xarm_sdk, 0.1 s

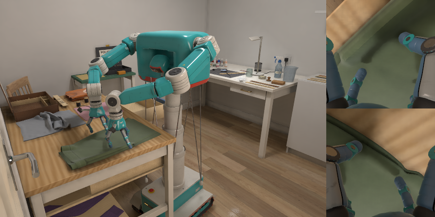R 503 -81 833, 1 0 -100, -100 1 -1, 69, tips 0 -42 123, 94 0 110, 0 41 123, -92 0 112. L 526 125 834, 0 -1 -100, 100 -2 0, 70, tips 0 41 123, 93 0 111, 0 -42 123, -96 0 109. Base. Camera 1107 992 1383, -67 -65 -35, -69 72 -2
right.set_servo_cartesian([503.2, -81.3, 832.9, -179.7, -0.3, -90.4])
right.set_gripper_position(468)
right.move_thumb(0.0, -41.7, 123.0)
right.move_index(94.1, 0.0, 110.5)
right.move_middle(0.0, 41.2, 122.9)
right.move_ring(-92.2, 0.0, 112.0)
left.set_servo_cartesian([526.5, 124.8, 834.0, 179.9, 0.6, 89.1])
left.set_gripper_position(470)
left.move_thumb(0.0, 41.4, 123.2)
left.move_index(93.4, 0.0, 111.1)
left.move_middle(0.0, -41.8, 122.8)
left.move_ring(-95.7, 0.0, 109.1)
base.move(0.0, 0.0, 0.0)

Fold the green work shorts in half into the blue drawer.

right.set_servo_cartesian([504.6, -76.2, 832.4, -179.3, -0.2, -89.9])
right.set_gripper_position(471)
right.move_thumb(0.0, -41.9, 123.1)
right.move_index(96.9, 0.0, 107.7)
right.move_middle(0.0, 41.5, 122.9)
right.move_ring(-96.1, 0.0, 108.2)
left.set_servo_cartesian([526.0, 128.7, 832.5, 180.0, 0.6, 89.6])
left.set_gripper_position(473)
left.move_thumb(0.0, 41.7, 123.2)
left.move_index(96.6, 0.0, 108.0)
left.move_middle(0.0, -42.1, 122.8)
left.move_ring(-96.7, 0.0, 108.5)
